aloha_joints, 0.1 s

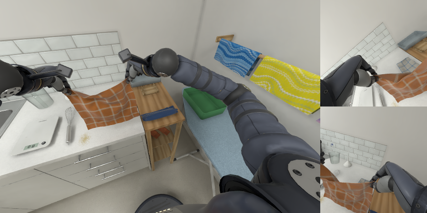R joints 74 37 -56 121 42 -76 79, 557 -39 1238, 30 47 -83, 94 0 34, 0, tips 12 41 125, 17 50 125, 6 45 63, -10 43 56, -22 41 51. L joints 79 48 -55 123 44 -92 60, 559 179 1238, 34 0 -94, -94 1 -34, 0, tips 15 -38 125, 17 -51 126, 6 -45 63, -10 -43 56, -22 -41 51. Torso joints 781. Base. Head -20 46. Camera 126 -28 1493, 66 -24 -72, -34 -94 0
[1.378, 0.830, -0.968, 2.141, 0.774, -1.608, 1.046, 0.00, 0.015, -0.038, 0.125, 0.017, -0.051, 0.126, 0.006, -0.045, 0.063, -0.010, -0.043, 0.056, -0.022, -0.041, 0.051, 1.289, 0.651, -0.974, 2.111, 0.739, -1.326, 1.373, 0.00, 0.012, 0.041, 0.125, 0.017, 0.050, 0.125, 0.006, 0.045, 0.063, -0.010, 0.043, 0.056, -0.022, 0.041, 0.051, 0.781, 0.000, 0.000, 0.000, -0.350, 0.797]

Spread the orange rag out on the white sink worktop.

[1.378, 0.830, -0.968, 2.141, 0.774, -1.608, 1.046, 0.00, 0.018, -0.065, 0.114, 0.022, -0.027, 0.114, 0.006, -0.044, 0.063, -0.010, -0.043, 0.056, -0.021, -0.041, 0.051, 1.289, 0.651, -0.974, 2.111, 0.739, -1.326, 1.373, 0.00, 0.017, 0.066, 0.114, 0.022, 0.026, 0.114, 0.006, 0.045, 0.063, -0.010, 0.042, 0.056, -0.021, 0.041, 0.051, 0.781, 0.000, 0.000, 0.000, -0.350, 0.797]
